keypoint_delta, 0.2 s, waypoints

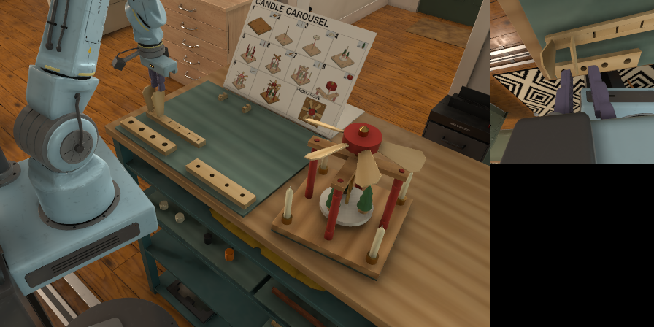R -238 576 1003, -1 100 1, 74 1 -67, 19. Base. Camera 710, 1 65 76, 100 -1 0

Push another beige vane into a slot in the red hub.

R501502500496499502496501502 B500500500
